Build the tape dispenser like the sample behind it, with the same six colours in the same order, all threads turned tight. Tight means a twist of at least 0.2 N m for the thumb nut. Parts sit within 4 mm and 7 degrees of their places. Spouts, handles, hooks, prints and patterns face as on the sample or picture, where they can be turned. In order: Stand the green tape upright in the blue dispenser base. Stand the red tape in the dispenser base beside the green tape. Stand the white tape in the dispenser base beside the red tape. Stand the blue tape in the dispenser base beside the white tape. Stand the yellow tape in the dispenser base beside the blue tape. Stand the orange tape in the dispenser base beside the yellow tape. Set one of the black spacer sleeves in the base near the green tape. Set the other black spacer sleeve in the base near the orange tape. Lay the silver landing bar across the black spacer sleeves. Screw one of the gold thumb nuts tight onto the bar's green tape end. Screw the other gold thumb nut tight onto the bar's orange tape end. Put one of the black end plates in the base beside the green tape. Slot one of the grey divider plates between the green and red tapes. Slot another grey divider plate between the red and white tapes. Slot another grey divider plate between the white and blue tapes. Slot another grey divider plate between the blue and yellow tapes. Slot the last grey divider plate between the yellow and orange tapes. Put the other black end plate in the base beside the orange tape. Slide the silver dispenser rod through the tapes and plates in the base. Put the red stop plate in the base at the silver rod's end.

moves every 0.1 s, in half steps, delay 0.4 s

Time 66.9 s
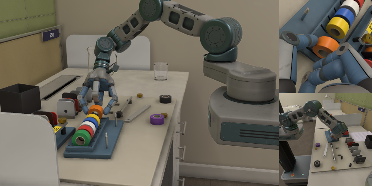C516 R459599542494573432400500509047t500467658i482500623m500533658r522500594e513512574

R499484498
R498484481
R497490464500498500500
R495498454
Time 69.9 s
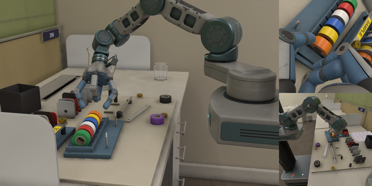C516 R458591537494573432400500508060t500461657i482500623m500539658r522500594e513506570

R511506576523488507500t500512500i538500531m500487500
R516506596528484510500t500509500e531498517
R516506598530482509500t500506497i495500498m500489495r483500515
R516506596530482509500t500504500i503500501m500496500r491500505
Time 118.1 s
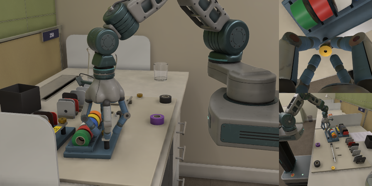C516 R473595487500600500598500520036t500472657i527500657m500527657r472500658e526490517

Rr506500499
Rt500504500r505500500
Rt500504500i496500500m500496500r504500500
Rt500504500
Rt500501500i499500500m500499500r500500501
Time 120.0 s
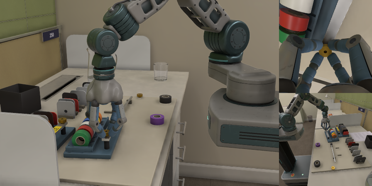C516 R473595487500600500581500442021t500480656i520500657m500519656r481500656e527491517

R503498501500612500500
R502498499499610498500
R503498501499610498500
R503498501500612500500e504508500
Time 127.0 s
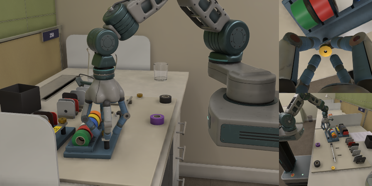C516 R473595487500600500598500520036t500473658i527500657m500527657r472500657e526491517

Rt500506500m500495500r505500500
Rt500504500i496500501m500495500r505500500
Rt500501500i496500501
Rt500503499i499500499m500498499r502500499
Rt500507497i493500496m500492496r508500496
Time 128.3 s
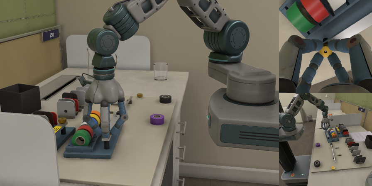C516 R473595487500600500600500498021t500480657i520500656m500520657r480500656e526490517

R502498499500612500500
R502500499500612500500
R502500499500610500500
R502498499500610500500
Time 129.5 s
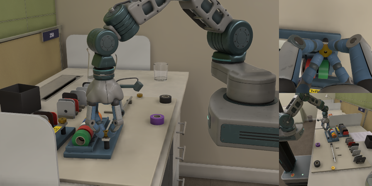C516 R473595487500600500423500436021t500480657i520500656m500520657r481500656e527493517

R502498499498612501500
R500500500500612500500
R500500500500612500500e504506500
R500498500500610500500
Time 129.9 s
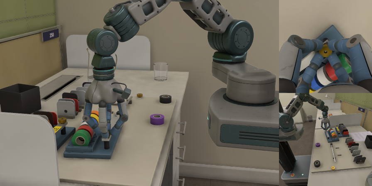C516 R473595487500600501401500512020t500481657i520500656m500520657r481500656e528494517

R500498500498610501500
R500500500500612500500e507506501
R500498500500612500500
R500500500500612500500
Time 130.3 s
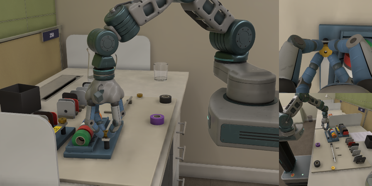C516 R473595487500600500441500581020t500481657i520500656m500520656r481500656e529495517

R500500500500612500500
R500498500500586500500
R500500500500544500500
hold
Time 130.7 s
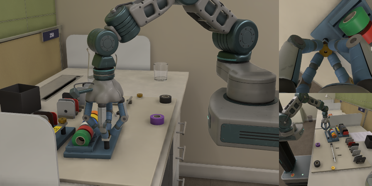C516 R473595487500600500518500598020t500481657i520500656m500520656r481500656e529496517

hold
hold
Rt500505498i494500498m500492497r507500497
Rt500499500i501500500m500499500r501500500
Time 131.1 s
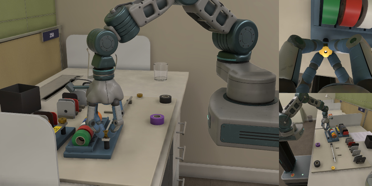C516 R473596487500600500570500571020t500481657i520500656m500520656r481500656e529496517

Rt500498500i502500500m500502500r498500500
Rt500496500i504500500m500504500r496500500
R500500500t500496500i504500500m500504500r496500500
Ri503500500m500503500
Rt500497500m500503500r497500500
Ri501500500r497500500
R500496500500492500500i502500500m500502500e504506500
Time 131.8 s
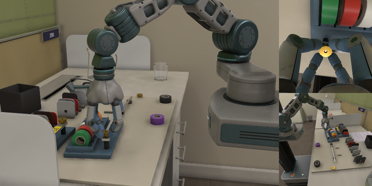C516 R473595487500600500571500571026t500478657i523500656m500522657r478500657e529496517

R500492500500480500500i502500501r498500501
R501492502500454500500
R500496500500422500500
R500500500500402500500t500499500
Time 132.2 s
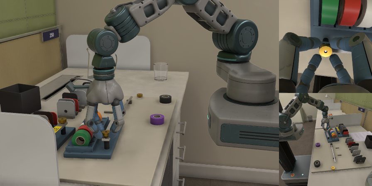C516 R473595487500600500570500571034t500473657i526500657m500526657r474500657e529496517

R500500500500396500500
R500500500500394500500e500500500
R500500500500394500500
R500500500500394500500
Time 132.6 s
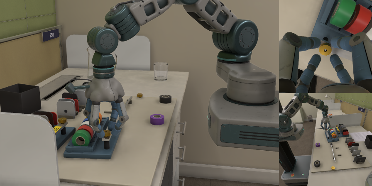C516 R473594487500600500526500597035t500473657i528500657m500527657r472500658e530495517

R500500500500394500500
R500500500500394500500e500500500
R500498500500394500500
R500498500500394500500
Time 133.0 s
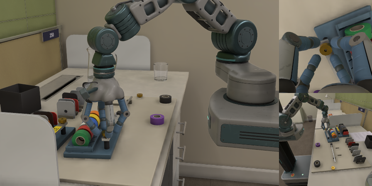C516 R473594487500600500460500591036t500472657i528500657m500527657r472500658e530495517

R500500500500394500500
R500500500500394500500
R500500500502394499500e497500497
R500500500502394499500
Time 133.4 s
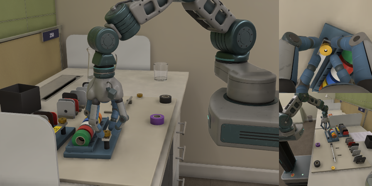C516 R473594487500600500407500537036t500472657i528500657m500527657r472500658e529494517

R500500500500394500500
R500500500500394500500
R500500500500394500500e500498500
R500500500500394500500
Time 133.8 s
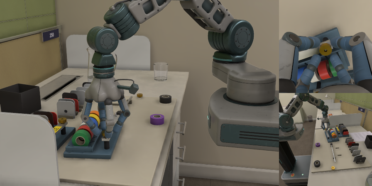C516 R473594487500600500408500461036t500472657i528500657m500527657r472500658e528493517

R500500500500394500500
R500500500500394500500e500498500
R500500500500394500500
R502500499500394500500
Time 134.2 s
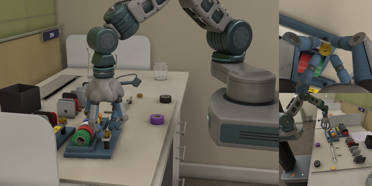C516 R473594487500600500462500408036t500472657i528500657m500527657r472500658e528492517

R500500500500394500500
R500500500501394502500e502498499
R500498500501394502500
R500500500500394500500
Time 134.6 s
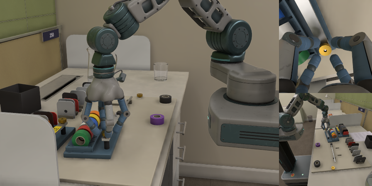C516 R473594487500600500538500407036t500472657i528500657m500527657r472500658e527491517

R500500500500396500500e500500500
R500504500500410500500
R501506502500436500500
R500508500500462500500
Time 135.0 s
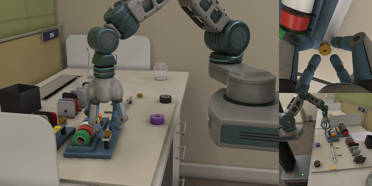C516 R473594487500600500592500460036t500472657i528500657m500527657r472500658e527491517

hold
R500500500
hold
hold
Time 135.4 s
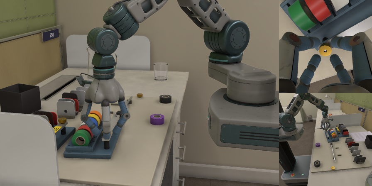C516 R473595487500600500599500517036t500472657i528500657m500527657r472500658e526491517

R500500500500500500500t500504501i495500500m500496501r506500500
hold
Rt500505500i495500500m500496500r506500500
Rt500505500i495500500m500495500r504500500
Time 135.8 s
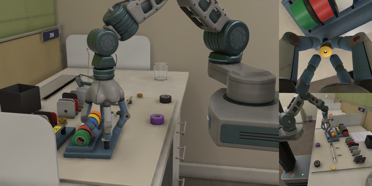C516 R473596487500600500598500520036t500472657i528500657m500527657r472500658e526491517

Rt500504498i495500498m500494498r506500498
Rt500506497i490500496m500490496r511500495
Rt500507496i489500494m500489494r512500493
Rr512500494
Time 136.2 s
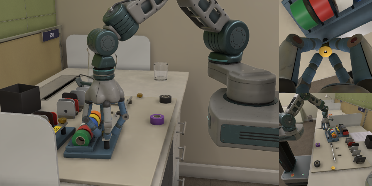C516 R473596487500600500598500520027t500477658i523500658m500523658r478500658e526491517

R500498500500524500500i489500495
R500498500500568500500t500507497i489500495m500489495
R500498500500598500500i488500495r513500494e505502502
R500498500500610500500t500508496i487500494m500487494r514500493
R500498500500612500500t500509496i485500493m500486493r516500492
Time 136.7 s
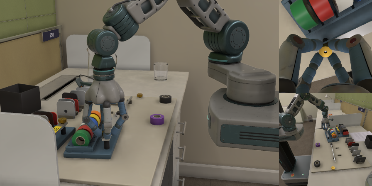C516 R473596487500600500598500518023t500479657i521500657m500520657r480500657e526491517

R500498500500612500500e504504500
R501498502500610500500
R501498502500610500500
R500498500500612500500
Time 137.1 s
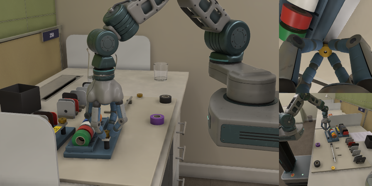C516 R473596487500600500587500450022t500479656i521500657m500520657r480500657e526491517

R500498500500612500500e504506500
R500498500500612500500
R502496499500612500500
R500498500499610498500
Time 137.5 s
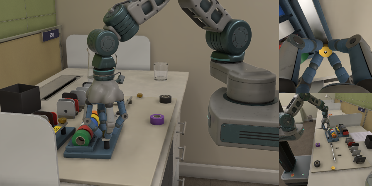C516 R473596487500600500524500403021t500480656i520500657m500520657r480500657e527492517

R500498500500610500500e505504502
R502496499500612500500
R502496499500612500500
R500498500500610500500e504508500
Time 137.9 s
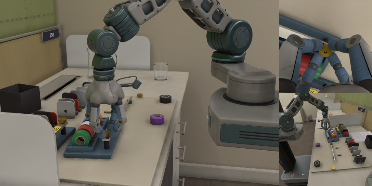C516 R473596487500600500445500416021t500480656i520500657m500520656r480500657e527493517

R500496500498610501500
R502496499498612501500
R500498500500612500500
R500496500500612500500
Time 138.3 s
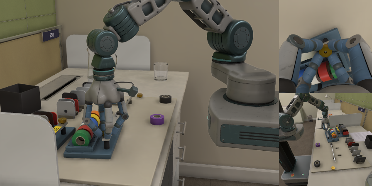C516 R473596487500600500402500482021t500480656i520500657m500520656r480500657e528493517

R500496500500610500500e505504502
R500496500500610500500
R502496499500612500500
R500496500500612500500e507508501
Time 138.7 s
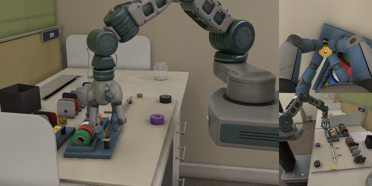C516 R473596487500600500419500559021t500480656i520500657m500520656r480500657e528494517

R500496500501612502500
R502496499501612502500
R500498500500610500500
R500496500500586500500
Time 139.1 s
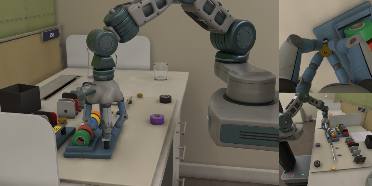C516 R473596487501600500487500599021t500480656i520500657m500520656r480500657e528495517

R500496500500544500500
hold
hold
hold
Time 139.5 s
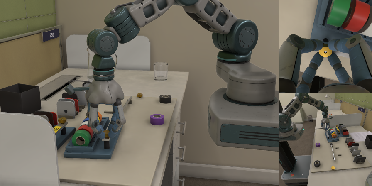C516 R473596487500600500562500579021t500480656i520500657m500520656r480500657e529496517

hold
R500494500
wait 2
Rt500504499i492500497m500493497r508500497
Rt500501500i500500499m500501500r501500500
R500494500t500498500i502500500m500502500r498500500
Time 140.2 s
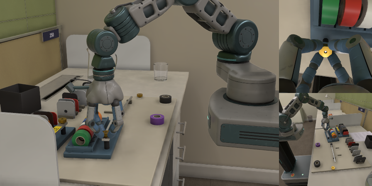C516 R473596487500600500570500572021t500480656i520500657m500520656r480500657e529496517

Rt500496500i504500500m500504500r496500500
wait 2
Rt500498500i503500500m500502500r497500500
Rt500498500m500502500r497500500
Rt500498500m500502500
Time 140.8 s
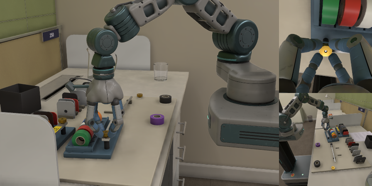C516 R473595487500600500570500571027t500478657i523500657m500523657r478500657e529496517

hold
R500496500500494500500r499500500
R500492500500480500500m500501500
R500492500500452500500e505498502
R500496500500418500500i501500500e503498501
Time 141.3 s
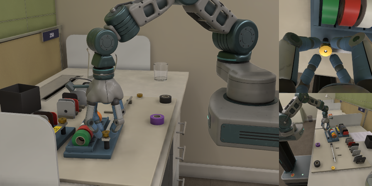C516 R473595487500600500570500572034t500474657i527500657m500526657r473500657e529496517

R500498500500396500500
R500498500500388500500
R500500500500386500500e500498500
R500500500500386500500
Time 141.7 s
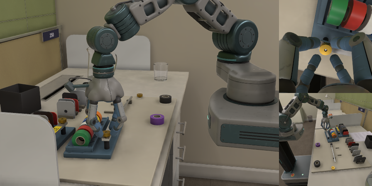C516 R473594487500600500550500587035t500473657i527500657m500527657r473500657e530496517

R500500500500386500500
R500500500500386500500
R500500500500386500500e500500500
R500500500500386500500
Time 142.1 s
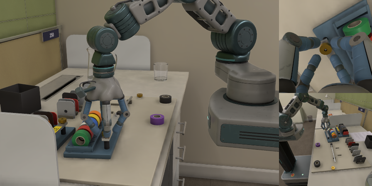C516 R473594487500600500471500596035t500473657i528500657m500527657r473500658e529494517

R500500500500386500500
R500500500500386500500
R500500500500386500500e496496500
R500500500500386500500
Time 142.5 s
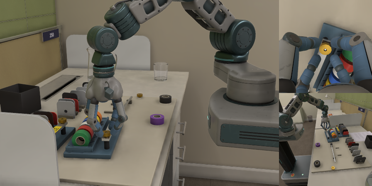C516 R473594487500600500410500543035t500473657i528500657m500527657r473500658e529493517

R500498500502386499500e499500498
R500500500502386499500
R500500500500386500500
R500500500500386500500
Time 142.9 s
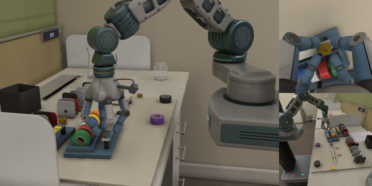C516 R473594487500600500408500462035t500473657i528500657m500527657r473500658e528492517

R500500500500386500500e500498500
R500500500500386500500
R500500500500386500500
R500500500500386500500
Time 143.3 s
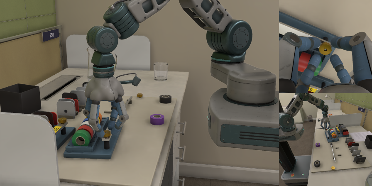C516 R473594487500600500466500406035t500473657i528500657m500527657r473500658e528492517

R500500500500386500500e500498500
R500498500501386502500
R500500500501386502500
R500500500500386500500e503500501
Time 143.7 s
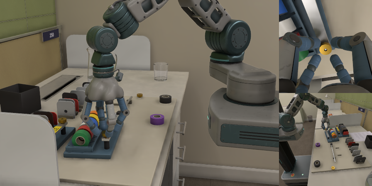C516 R473594487500600500547500412035t500473657i528500657m500527657r473500658e527491517

R500502500500404500500
R500506500500434500500
R499508498500462500500
R500506500500484500500
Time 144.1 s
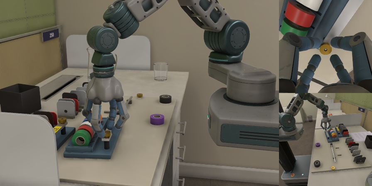C516 R473594487500600500597500476035t500473657i528500657m500527657r473500658e527490517

hold
hold
hold
hold
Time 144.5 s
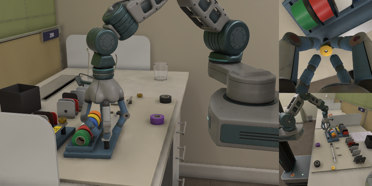C516 R473595487500600500598500519035t500473657i528500657m500527657r473500658e526491517

hold
R500502500
hold
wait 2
Rt500504500i496500500m500496500r505500500
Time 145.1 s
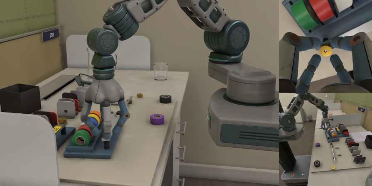C516 R473595487500600500598500519035t500473657i528500657m500527657r473500658e526491517

hold
Rt500504500i496500500r505500500
Rt500504500i496500500m500496500r505500500
Ri496500500m500496500
Rt500499500i499500500m500499500r502500499
Rt500503498i494500497m500494497r508500496
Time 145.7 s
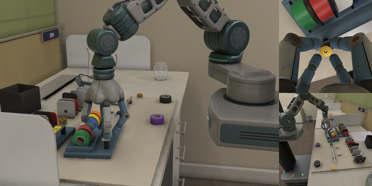C516 R473595487500600500598500519030t500476657i525500657m500525657r476500658e526491517

Rt500508495i487500493m500487493r515500492
Rt500511495i483500491m500483491r519500490
Ri483500491
R500498500500524500500
R501498502500568500500
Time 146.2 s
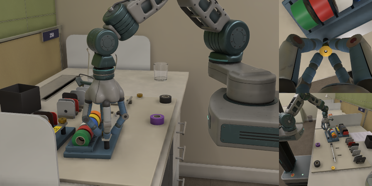C516 R473595487500600500598500519025t500478657i522500657m500522657r479500657e526491517

R501498502500598500500t500507497i487500494m500487494r515500493
R500498500500608500500t500509496i485500493m500485493r517500492e504508500
R500498500500612500500t500510495i483500491m500483491r519500490
R503500501500612500500t500511495i482500491m500482491
